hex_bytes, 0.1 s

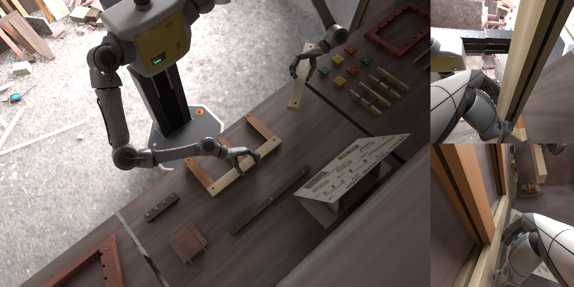R 46 1354 560, 48 64 -59, 83 -11 55, 60, tips 12 13 134, 25 89 136, 7 89 135, -11 89 131. L 300 1236 965, -24 64 -73, 95 0 -31, 41, tips 14 -22 134, 26 -79 136, 7 -80 135, -11 -73 131. Base. Camera 1388, -7 89 45, 100 8 0

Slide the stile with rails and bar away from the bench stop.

83B7F87B98008008006B6800800800800800800800800800800800800800800800800800800BFB800800800800800800800800800800800800800800800
